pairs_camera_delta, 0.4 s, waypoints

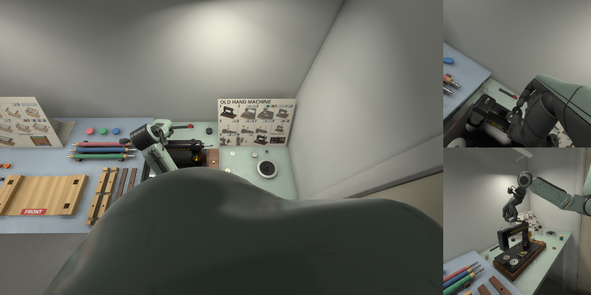R -271 -38 828, -5 46 89, 5 -89 46, 10, tips 22 35 129, 24 75 131, 8 54 76, -13 52 68. Base. Camera 982, 0 -47 -89

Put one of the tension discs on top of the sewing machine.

position x=+0 y=+5 z=+9 grip=-10 thumb thumb_x=+0 thumb_y=+8 thumb_z=-3 index index_x=+1 index_y=-8 index_z=-4 middle middle_x=+0 middle_y=+0 middle_z=+0 ring ring_x=+0 ring_y=+0 ring_z=+0 | base forward=+0 left=+0 turn_left=+0.0
